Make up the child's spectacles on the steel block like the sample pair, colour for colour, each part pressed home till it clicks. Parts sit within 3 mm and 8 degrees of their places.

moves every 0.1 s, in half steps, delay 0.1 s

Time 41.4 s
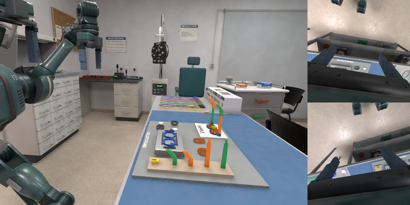C513 R421504347500600500515500599110e362470305 L437510429500600500515500599110e395471490

hold
B503501496
B512503487
B526507474
B539510462
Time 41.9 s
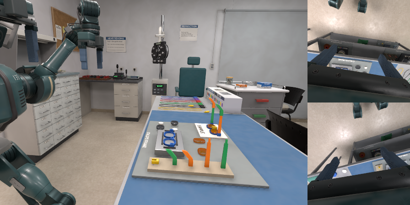C513 R422504346500600500518500598110e363470305 L440510427501600499518500598110e398471489

B549512451
B556513443
B562514437
B564515435
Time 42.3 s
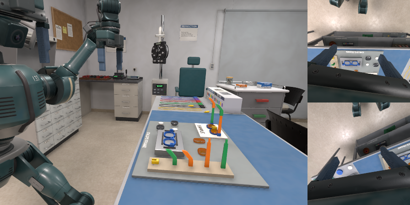C513 R435504335500600500532500595110e369470303 L464510412500600499532500595110e428471481

B564515435
B561514438
B555513445
B546511453
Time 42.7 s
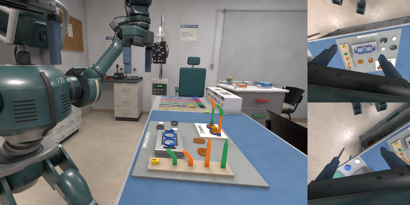C513 R448504318500600500549500587110e376470300 L490510389500600500549500587110e468471463

B535509463
B523505476
B510502489
hold
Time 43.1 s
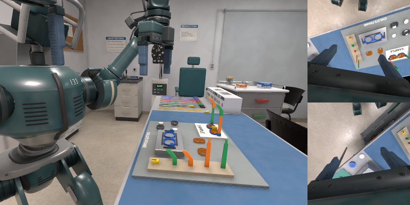C513 R453504309500600500557500582110e380470297 L502510375500600500557500582110e490471449

hold
hold
hold
hold
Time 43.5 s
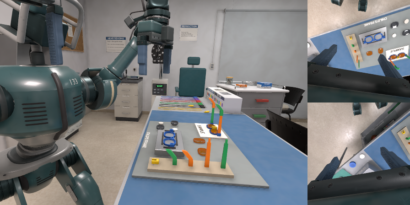C513 R452504309500600500557500582110e380470297 L501510375500600499557500582110e490471448

hold
L513514507500496500495
L528532517500492500484
L545552528500486500500
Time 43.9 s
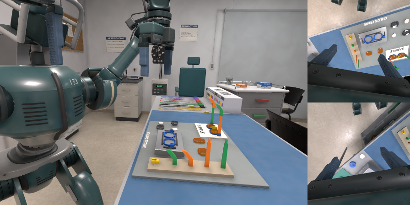C513 R452504309500600500557500582110e380470297 L503512376500600500555500583105e490471449

L557564536500482500483e538546535
L564574540500482500500e540550539
L567576540500482500487e531544537
L567574540500480500500e530548535
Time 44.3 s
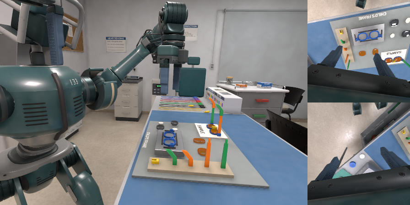C513 R452504309500600500557500582110e380470297 L515526384500600499545500589079e497479456

L567574540500480500486e533556532
L567576540500480500500e529556531
L567574540500480500489e526558528
L565574539500480500500e521554524
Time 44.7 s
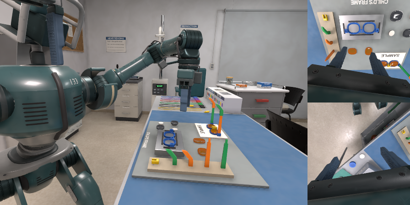C513 R452504309500600500557500582110e380469297 L529541392500600500532501595056e504490462

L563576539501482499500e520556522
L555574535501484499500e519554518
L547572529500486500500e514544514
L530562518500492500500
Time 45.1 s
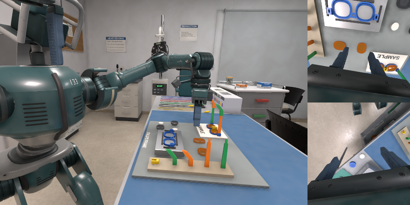C513 R452504309500600500557500582110e380470297 L541557400500600500519500598052e508502467

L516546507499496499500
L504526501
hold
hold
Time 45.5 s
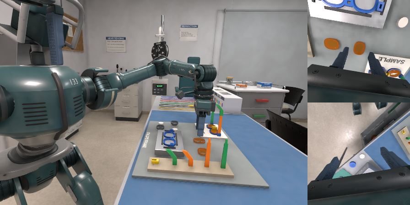C513 R452504309500600500557500582110e380470297 L544565402500600500516500599052e509506468

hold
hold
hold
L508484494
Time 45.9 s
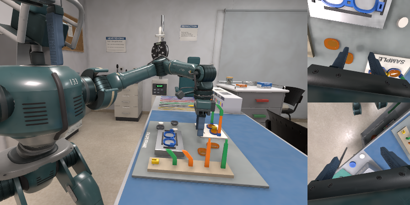C513 R452504309500600500557500582110e380470297 L544565402500600500516500599052e509506468

L518472487500502500500
L539480469500504500500
L556500454500504500500
L549516461
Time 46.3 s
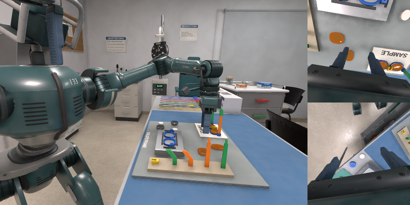C513 R452504309500600500557500582110e380470297 L550562397500600500518500598052e511504464

L530524479501502499500
L510518493
L503508497
hold
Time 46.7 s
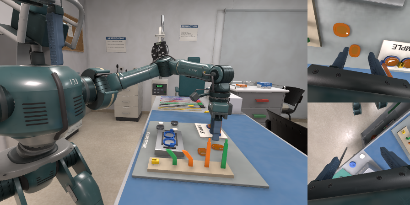C513 R452504309500600500557500582110e380470297 L555565393500600500519500598052e514506455

hold
L510492493500496500500
L518488484500494500500
L517496483500494500500
L511510489500496500500
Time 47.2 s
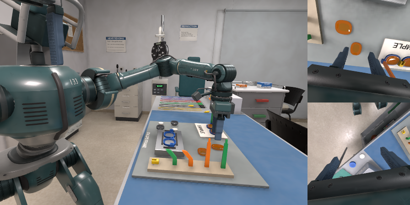C513 R452504309500600500557500582110e380470297 L557564391500600500517500599052e514505453

L507512496
L504504499500498500500
Le497492497
L499500499
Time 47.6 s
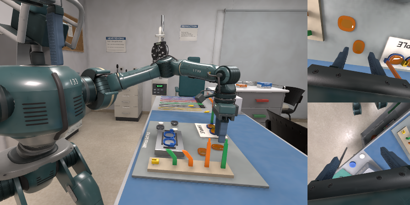C513 R452504309500600500557500582110e380470297 L559566390500600500515500599052e515506451

hold
L500504500
L501518501
L501534501
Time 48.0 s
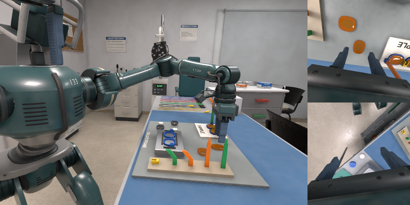C513 R452504309500600500557500582110e380470297 L559566390500600500514500599052e514505450

L500542500
L500538500
L500526500
L500512500
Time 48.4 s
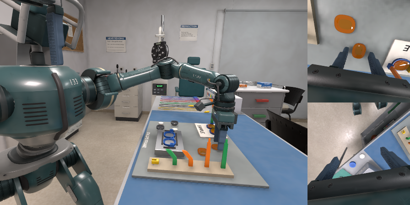C513 R452504309500600500557500582110e380470297 L559573390500600500515500599052e515508450

L500504500
hold
L500500500500500500479
hold
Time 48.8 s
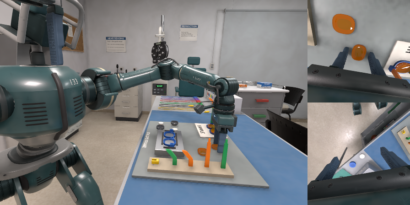C513 R452504309500600500557500582110e380470297 L559575390500600500515500599052e516509450

hold
hold
hold
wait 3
L494486500500494500500
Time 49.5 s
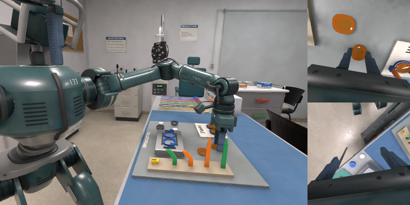C513 R452504309500600500557500582110e380470297 L559575390500600500515500599035e516509450

L486472500500484500500
L469470497500468500500
L453478496500452500500
L445484496499442501500e492492526
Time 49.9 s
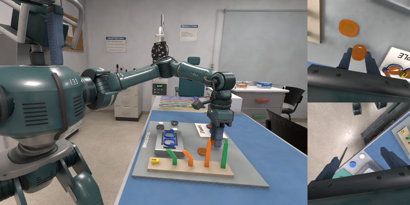C513 R452504309500600500557500582110e380470297 L555570390500600500498500600035e515507452

L443486498499440501500e492496528
L445488499500440500500
L445488499501440501500
L443488498501438501500
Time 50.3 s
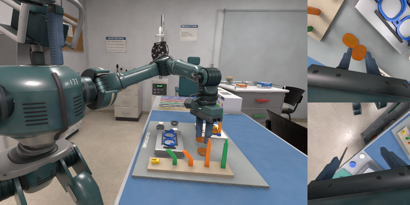C513 R452504309500600500557500582110e380470297 L543567389501600500457500590035e513505457

L442488496500438503500
L443488498500440500500e487480513
L443488498500440500500e487478510
L443488498500438500500e489480509
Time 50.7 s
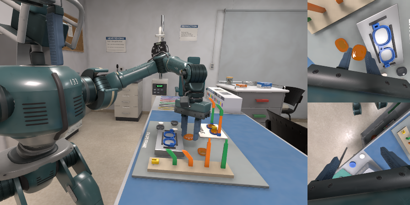C513 R452504309500600500557500582110e380470297 L531565389500600500423500563035e511502460

L443488498499438501500
L445490496500440500500e494496509
L449496498500444500500e499502504
L463510497501460501500
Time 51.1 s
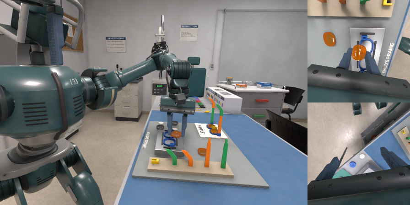C513 R452504309500600500557500582110e380470297 L519562388500600500403501525035e509498462

L479518499499476501500
L492516500
L497506500500496500500
hold
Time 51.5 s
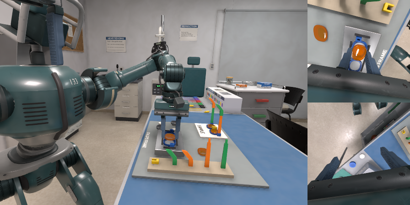C513 R452504309500600500557500582110e380469297 L515565388500600499400500510035e509499462

hold
L500510500
L500518500
L500518500
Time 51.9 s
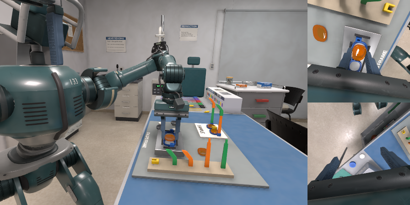C513 R452504309500600500557500582110e380469297 L515566388500600500400500509035e509499462

L500510500
L500504500
L500502500500500500511
hold
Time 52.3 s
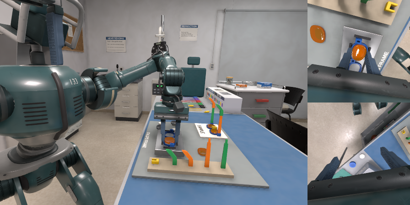C513 R452504309500600500557500582110e380469297 L515568388500600500400500509035e510500462

hold
hold
L500498500
L500490500
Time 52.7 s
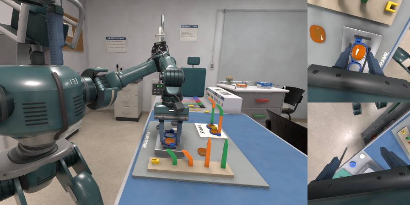C513 R452504309500600500557500582110e380470297 L515568388500600500400500509046e510500462

L500484500500500500476
L500488500
hold
hold
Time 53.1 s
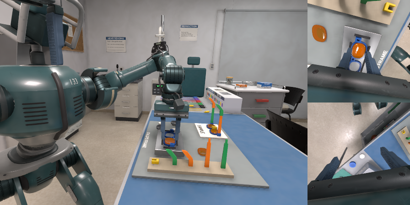C513 R452504309500600500557500582110e380469297 L515566388500600500400500509031e509500462

hold
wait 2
L500510500
L500520500
L500526500
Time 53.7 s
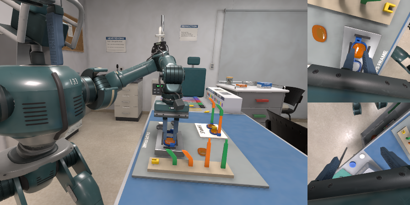C513 R452504309500600500557500582110e380469297 L515567388500600500400500509022e509500462

L501530501
L501532501
hold
hold
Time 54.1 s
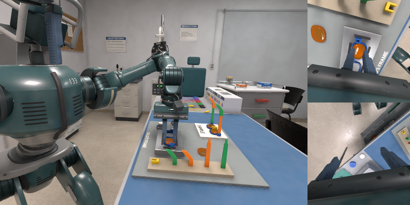C513 R451504309500600500557500582110e380469297 L515568388500600499400501509022e510500462

hold
L501516501
L507502499501500501505
L532492493
L564484484499500499522e504494482
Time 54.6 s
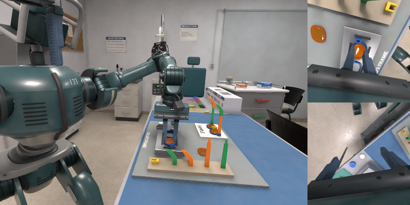C513 R452504309500600500557500582110e380470297 L516567387500600500400500509026e510500462

L580486481e507494470
L588494479500500500516
L586504481
L580508481
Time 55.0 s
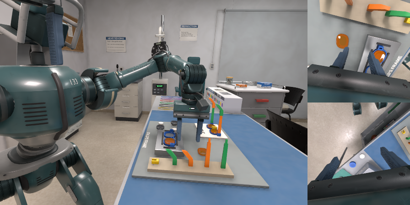C513 R452504309500600500557500582110e380470297 L533565384499600500400499509052e511500456

L556514485501498499500
L531518491
L511514497
L503506500
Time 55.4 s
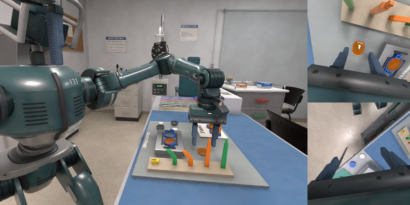C513 R452504309500600500557500582110e380470297 L543568381499600501400499508052e514503449

hold
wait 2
L500512500
L500522500
L499528501
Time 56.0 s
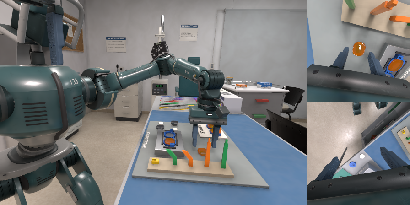C513 R452504309500600500557500582110e380470297 L543569381500600501400500508052e514503449

L499524501
L500518500
L501510501
hold
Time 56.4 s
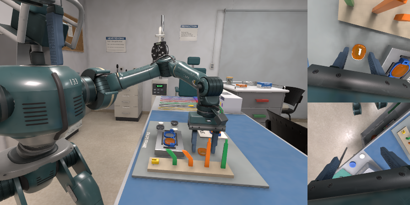C513 R452504309500600500557500582110e380470297 L543574381500600501400500508052e515505449

L500500500
L499500499500500500480
hold
L500500500
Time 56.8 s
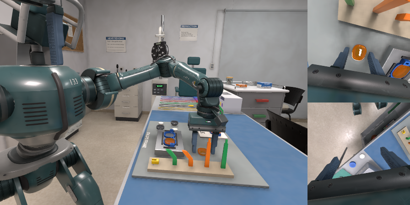C513 R452504309500600500557500582110e380470297 L543575381500600501400500508046e515505449

hold
hold
hold
L496482504
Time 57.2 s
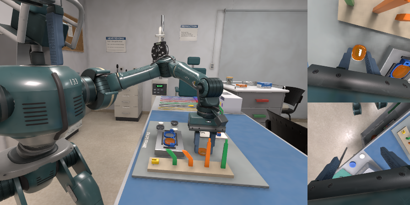C513 R452504309500600500557500582110e380470297 L543575381500600501400500508035e515505449

L487464510
L465456527e483478540
L441460549e476480564
L426470561e472490579
